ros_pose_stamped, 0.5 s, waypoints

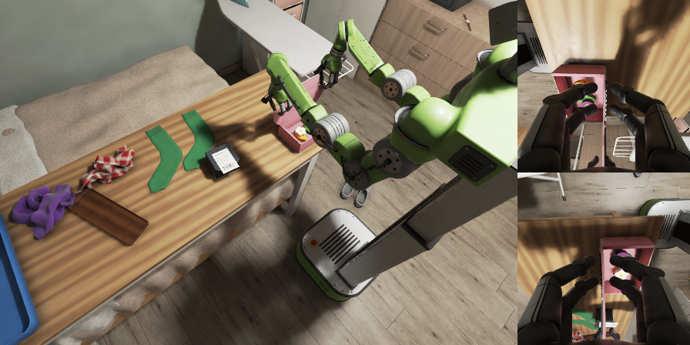R 607 -152 200, 0 21 -98, -100 0 0, 19, tips 18 -18 146, 18 17 145, -18 16 145, -18 -17 145. L 606 118 199, 0 -21 -98, 100 0 0, 18, tips 19 17 146, 18 -17 146, -18 -17 145, -18 17 146. Base. Camera 9 772 1057, 39 -36 -85, -62 -78 5
right_pose: {position: {x: 0.6071, y: -0.1522, z: 0.1996}, orientation: {x: -0.703, y: 0.704, z: 0.075, w: 0.073}}
right_gripper: {position: 0.0188}
right_thumb: {thumb_x: 0.0185, thumb_y: -0.0183, thumb_z: 0.1456}
right_index: {index_x: 0.0184, index_y: 0.0165, index_z: 0.1454}
right_middle: {middle_x: -0.0184, middle_y: 0.0161, middle_z: 0.1453}
right_ring: {ring_x: -0.0184, ring_y: -0.0166, ring_z: 0.1453}
left_pose: {position: {x: 0.6062, y: 0.1179, z: 0.1987}, orientation: {x: 0.702, y: 0.705, z: -0.072, w: 0.075}}
left_gripper: {position: 0.0178}
left_thumb: {thumb_x: 0.0186, thumb_y: 0.0170, thumb_z: 0.1458}
left_index: {index_x: 0.0184, index_y: -0.0168, index_z: 0.1457}
left_middle: {middle_x: -0.0184, middle_y: -0.0172, middle_z: 0.1455}
left_ring: {ring_x: -0.0184, ring_y: 0.0166, ring_z: 0.1457}
base: {forward: 0.0000, left: 0.0000, turn_left: 0.000}

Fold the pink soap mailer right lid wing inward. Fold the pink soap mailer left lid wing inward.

right_pose: {position: {x: 0.6050, y: -0.1522, z: 0.1920}, orientation: {x: -0.629, y: 0.770, z: 0.070, w: 0.083}}
right_gripper: {position: 0.0067}
right_thumb: {thumb_x: 0.0185, thumb_y: -0.0120, thumb_z: 0.1451}
right_index: {index_x: 0.0184, index_y: 0.0086, index_z: 0.1438}
right_middle: {middle_x: -0.0184, middle_y: 0.0082, middle_z: 0.1438}
right_ring: {ring_x: -0.0184, ring_y: -0.0092, ring_z: 0.1438}
left_pose: {position: {x: 0.6042, y: 0.1179, z: 0.1910}, orientation: {x: 0.629, y: 0.769, z: -0.069, w: 0.089}}
left_gripper: {position: 0.0073}
left_thumb: {thumb_x: 0.0185, thumb_y: 0.0111, thumb_z: 0.1448}
left_index: {index_x: 0.0184, index_y: -0.0083, index_z: 0.1445}
left_middle: {middle_x: -0.0184, middle_y: -0.0096, middle_z: 0.1442}
left_ring: {ring_x: -0.0184, ring_y: 0.0081, ring_z: 0.1445}
base: {forward: 0.0000, left: -0.0002, turn_left: 0.000}
